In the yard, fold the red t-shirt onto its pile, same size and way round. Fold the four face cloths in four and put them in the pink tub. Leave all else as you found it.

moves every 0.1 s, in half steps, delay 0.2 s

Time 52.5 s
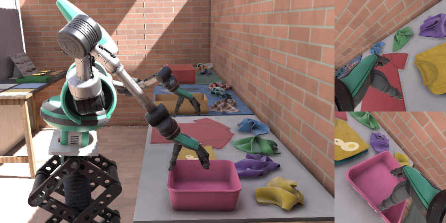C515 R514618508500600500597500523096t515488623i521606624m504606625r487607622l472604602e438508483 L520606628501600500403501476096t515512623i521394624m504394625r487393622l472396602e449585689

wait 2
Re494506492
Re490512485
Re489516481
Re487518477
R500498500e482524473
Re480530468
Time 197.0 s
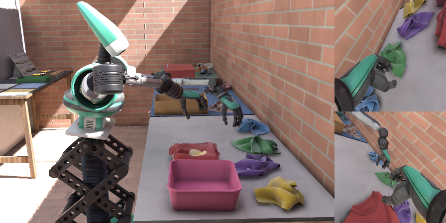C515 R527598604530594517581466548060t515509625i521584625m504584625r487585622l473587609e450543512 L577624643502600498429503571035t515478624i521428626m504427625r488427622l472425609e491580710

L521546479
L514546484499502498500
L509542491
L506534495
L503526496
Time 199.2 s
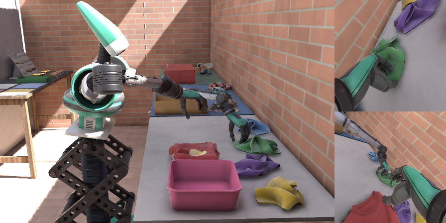C515 R527597604530594518581466548060t515509625i521584625m504584625r487585622l473587609e450543512 L584643636502600497430504571029t515476624i521432625m504432625r488433622l472430609e492586692

Lt500496500i500506500m500505500r500506500l500506500
Lt500495500i500506500m500505500r500506500l500506500
Lt500495500i500506500m500505500r500506500l500506500
Lt500495500i500506500m500505500r500506500l500506500
Lt500495500i500507499m500505500r500506499l501506500
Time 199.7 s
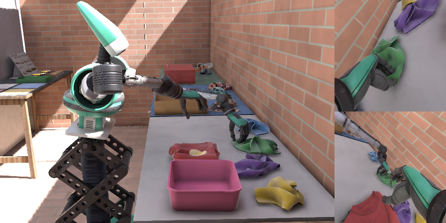C515 R527597604530594518581466548060t515509625i521584625m504584625r487585622l473587609e450543512 L584643636502600497430504571017t515472624i521441626m504440625r488443622l472439609e492586692

Lt500495500i500507499m500505500r500506499l501506500
Lt501494500i500507499m500505500r500506500l500506500
Lt501494500m500505500r500504500l500505500
Lt501497500i500506499m500505500
Lm500506499
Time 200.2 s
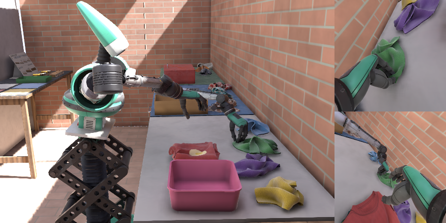C515 R527597604530594518581466548060t515509625i521584625m504584625r487585622l473587609e450543512 L584643636503600497430504571005t515467625i521448626m504447626r488451622l472449610e492586692

Lt501487496i499507497m500503498
Lt503472490i498514494m501506496
Lt505460481i498520490m501509494
Lt506457479i499521490m501511494
hold
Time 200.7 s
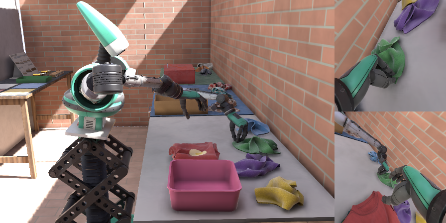C515 R527597604530594518581466548060t515509625i521584625m504584625r487585622l473587609e450543512 L584643636502600497430504571002t514467625i519451625m504449625r487452622l472451610e492586692

L497500504
L495488507499500498500i498523489
L491476509
L486464511496500497500e497490548
L482456513496500497500
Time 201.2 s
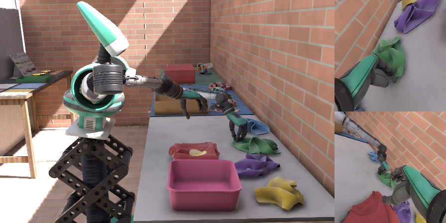C515 R528598604530594518581466548060t515509625i521584625m504584625r487585622l473587609e450543512 L583641637503600497430504571001t514465625i521449626m502449625r487452622l472451610e492586694

L482454518496500495500
L480456519496500495500
L479458521494500496500
L480460519495500498500
L482464518496500497500
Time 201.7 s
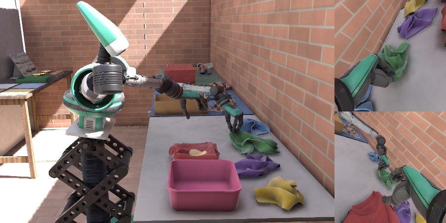C515 R527597604530594518581466548060t515509625i521584625m504584625r487585622l473587609e450543512 L579630640507600494430510571001t514465625i521449626m502449625r487452622l472451610e490584707

L485470514496500497500
L486478513496500497500
L491488509
hold
hold
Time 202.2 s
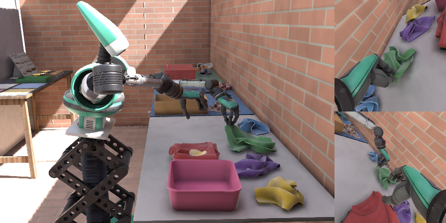C515 R527597604530594518581466548060t515509625i521584625m504584625r487585622l473587609e450543512 L575623645510599490430514570001t514465625i521449626m502449625r487452622l472451610e487583717

hold
hold
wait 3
L492486506499500498500
L487470515496500497500
L481456525496500497500
